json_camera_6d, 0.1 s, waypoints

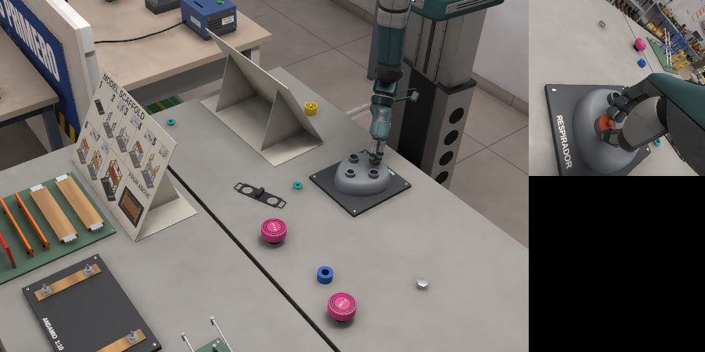R 321 -65 1879, -6 76 65, -27 61 -74, 21, tips 15 29 125, 24 65 125, 6 65 125. Base. Camera 1269, 0 -75 -66
{"arm": {"position": [0.321, -0.065, 1.879], "rotation": [0.961, 0.220, -0.169, -0.271, 0.613, -0.742], "gripper": 0.021, "thumb": [0.015, 0.029, 0.125], "index": [0.024, 0.065, 0.125], "middle": [0.006, 0.065, 0.125]}, "base": [0.000, 0.000, 0.000]}

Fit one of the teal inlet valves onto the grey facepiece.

{"arm": {"position": [0.319, -0.076, 1.870], "rotation": [0.957, 0.222, -0.184, -0.284, 0.610, -0.740], "gripper": 0.022, "thumb": [0.015, 0.029, 0.125], "index": [0.024, 0.065, 0.125], "middle": [0.006, 0.065, 0.125]}, "base": [0.001, 0.000, 0.000]}
